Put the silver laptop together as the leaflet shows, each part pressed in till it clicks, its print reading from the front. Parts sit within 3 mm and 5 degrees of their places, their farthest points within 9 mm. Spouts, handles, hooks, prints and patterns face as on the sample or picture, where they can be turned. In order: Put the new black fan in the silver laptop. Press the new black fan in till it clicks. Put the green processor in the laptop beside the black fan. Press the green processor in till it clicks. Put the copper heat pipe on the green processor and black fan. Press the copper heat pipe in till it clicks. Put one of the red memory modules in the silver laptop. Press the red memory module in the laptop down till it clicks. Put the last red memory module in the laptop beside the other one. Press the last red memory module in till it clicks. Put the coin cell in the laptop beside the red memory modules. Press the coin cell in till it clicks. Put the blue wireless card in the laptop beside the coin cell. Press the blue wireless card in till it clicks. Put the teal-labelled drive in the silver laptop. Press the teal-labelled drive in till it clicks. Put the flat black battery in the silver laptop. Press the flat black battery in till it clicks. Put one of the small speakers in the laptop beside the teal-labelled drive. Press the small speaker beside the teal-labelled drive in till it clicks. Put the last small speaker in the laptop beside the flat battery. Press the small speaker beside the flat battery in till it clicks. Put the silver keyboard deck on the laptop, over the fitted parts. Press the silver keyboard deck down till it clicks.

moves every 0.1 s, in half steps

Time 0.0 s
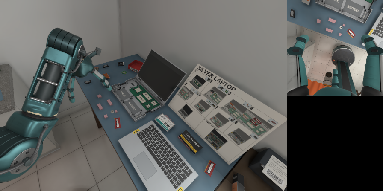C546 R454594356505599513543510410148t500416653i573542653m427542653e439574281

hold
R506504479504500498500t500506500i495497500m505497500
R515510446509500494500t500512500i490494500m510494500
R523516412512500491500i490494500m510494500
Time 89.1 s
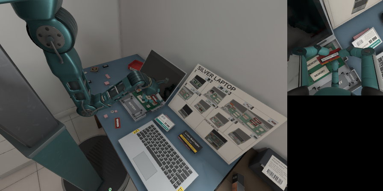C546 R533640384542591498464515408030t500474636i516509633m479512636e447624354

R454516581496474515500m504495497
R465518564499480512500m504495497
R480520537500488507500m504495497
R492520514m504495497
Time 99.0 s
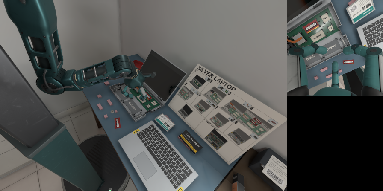C546 R505625371518598497459505409046t500468637i527516636m473516637e426584351

R438556413489540502500
R434556418485540506500
R432554424484540508500
R432552431484536508500
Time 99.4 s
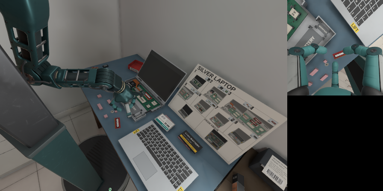C546 R491636353511598484434495425046t500468637i527516636m473516637e409578356

R438548443485530506500
R448540456486524505500
R469532474490514503500
R489524492
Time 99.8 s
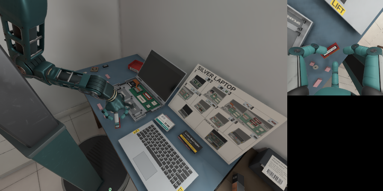C546 R482644346506597475425488435046t500468637i527516636m473516637e402574362

R498516499
R501510498
hold
R502500501
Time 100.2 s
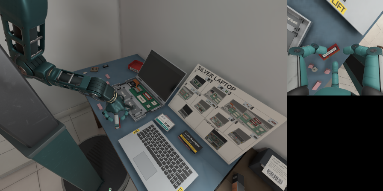C546 R482646345505597475425487435046t500468637i527516636m473516637e402575362

hold
R500500500
hold
hold
R501510496500502500500
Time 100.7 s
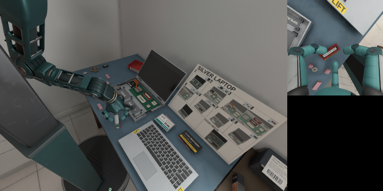C546 R482646346506597475425487435046t500468637i527516636m473516637e402575361

R502522494
R502526494
R501522498
R502516501
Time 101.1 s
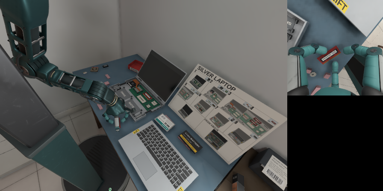C546 R482651345505597475424487436046t500468637i527516636m473516637e404575363

R502512501
hold
hold
hold
R499502502t500505500i495497500m505497500
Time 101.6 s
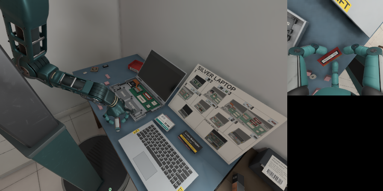C546 R482652345505597475424488436046t500468636i527516636m473516636e404576362

R499502504t500510500i490494500m510494500
Rt500510500i490494500m510494500
R499502502t500511500i489494500m510494500
Rt500499499i500500499m502499498
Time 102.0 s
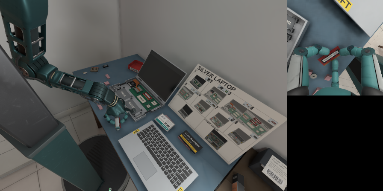C546 R482652345506597475424488436030t500475638i517510637m479512638e404575361

Rt500501497i500500498m505497496
Rt500503495i500500497m507496494
R500502500m506497496
R500500500t500506498i496498498m507496497
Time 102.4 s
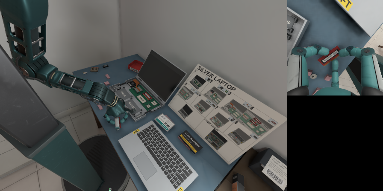C546 R482653345505597475424487436029t500474636i516509634m479512636e404575361

R500494500
R500486500
R500474500
R503466502
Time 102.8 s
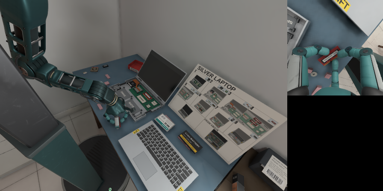C546 R482650345505597475424487436027t500474637i513508633m479512637e403575361

R525468514503494502500
R548478526505486504500
R568486543505482506500
R575490556504480505500
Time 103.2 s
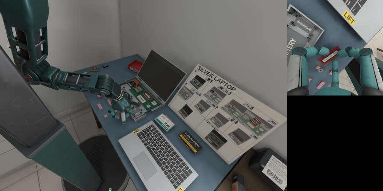C546 R490645351505597478430487430027t500474637i513508633m479512637e410579355

R575492574500478500500
R567496588498478496500
R557498598498478493500
R550498600496478492500
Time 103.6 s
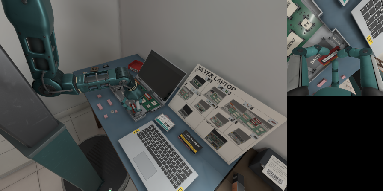C546 R505644368510597477442487420027t500474637i513508633m479512637e426584347

R544500595499478494500
R540502587500480497500
R532504574502482501500
R524506558500486503500m508495495
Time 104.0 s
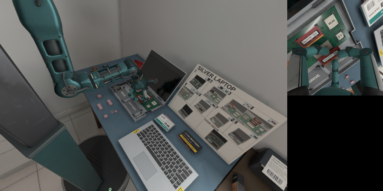C546 R513644386515596477454487412027t500474637i513508633m479512637e439586350

R513512532500492503500
R504516511
R500514500
R500510500503500500500
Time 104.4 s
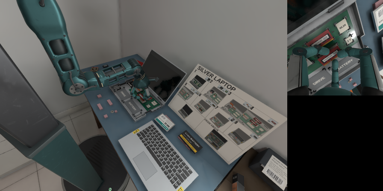C546 R515647390515596478457486411027t500474637i513508633m479512637e443586352

hold
hold
hold
R500504497500502500500
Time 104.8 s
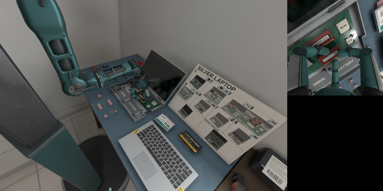C546 R515648391515597479457487411027t500474637i513508633m479512637e443586352

R501508496501504498500
R500510497
R500508500
hold
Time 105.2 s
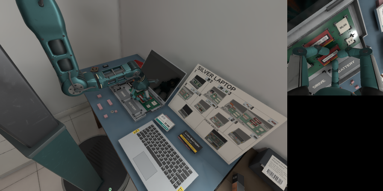C546 R515649390515597479455488411027t500474637i513508633m479512637e443586352

R502502501
R500502500m507495496
hold
hold
